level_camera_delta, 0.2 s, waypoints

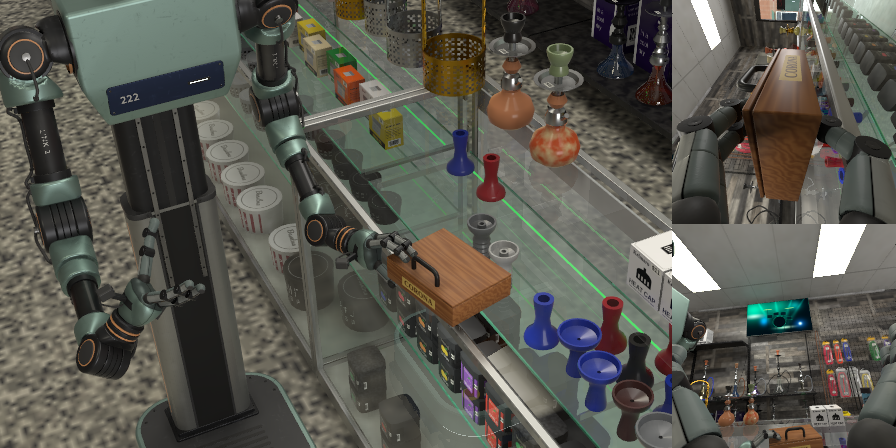R -337 999 1358, 62 -73 28, 44 3 -90, 126, tips 0 -99 128, 12 99 131, -12 99 131. L 52 1271 1619, 71 -6 -70, 5 100 -4, 46, tips 0 32 145, 12 -31 147, -12 -31 147. Camera 2253, -4 58 81, 100 7 0

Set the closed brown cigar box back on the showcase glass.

R500500500500500500500t500500500i500500500m500500500 L502502502500499499485t500471490i500523493m500524493
